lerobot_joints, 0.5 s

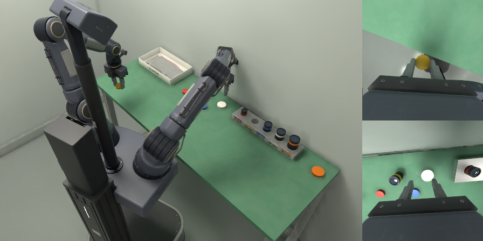R joints 3 53 12 63 -32 70 35, 611 -198 940, 0 0 -100, -30 -95 0, 49. L joints -10 8 -13 122 -24 52 13, 349 257 981, 0 1 -100, 0 -100 -1, 38. Torso joints 530. Base. Camera -549 -680 2002, 59 37 -72, 52 -86 -2
{"right_j1.pos": 2.5, "right_j2.pos": 52.7, "right_j3.pos": 11.8, "right_j4.pos": 62.7, "right_j5.pos": -31.6, "right_j6.pos": 70.2, "right_j7.pos": 34.6, "right_grip.pos": 44, "left_j1.pos": -10.1, "left_j2.pos": 8.2, "left_j3.pos": -12.7, "left_j4.pos": 121.8, "left_j5.pos": -24.0, "left_j6.pos": 51.5, "left_j7.pos": 12.8, "left_grip.pos": 35, "t1.pos": 530.3, "forward.pos": 0.0, "left.pos": 0.0, "turn_left.pos": 0.0}

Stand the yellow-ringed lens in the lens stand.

{"right_j1.pos": -4.9, "right_j2.pos": 60.5, "right_j3.pos": 13.2, "right_j4.pos": 53.1, "right_j5.pos": -32.5, "right_j6.pos": 74.3, "right_j7.pos": 40.4, "right_grip.pos": 44, "left_j1.pos": -10.1, "left_j2.pos": 8.1, "left_j3.pos": -12.7, "left_j4.pos": 121.8, "left_j5.pos": -24.0, "left_j6.pos": 51.6, "left_j7.pos": 12.8, "left_grip.pos": 26, "t1.pos": 530.1, "forward.pos": 0.0, "left.pos": -0.2, "turn_left.pos": 0.0}
